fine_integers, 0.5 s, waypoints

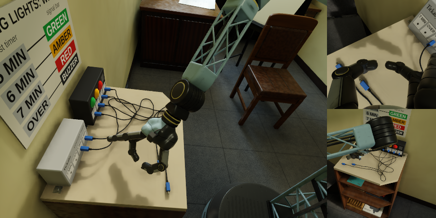R 706 72 47, 37 52 -77, 89 -44 13, 18, tips 0 -22 158, 30 125 157, 0 19 160, -30 119 162. Camera 625 364 628, 7 -70 -71, -97 -21 11
70617,7159,4692,-22947,-15055,-9183,1767,0,-2165,15778,3034,12475,15694,0,1932,15996,-3034,11891,16201

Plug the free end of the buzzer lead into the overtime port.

61373,7854,3623,-16892,-20864,-7050,1794,0,-2145,15772,3034,12490,15719,0,1903,16039,-3034,12445,15643
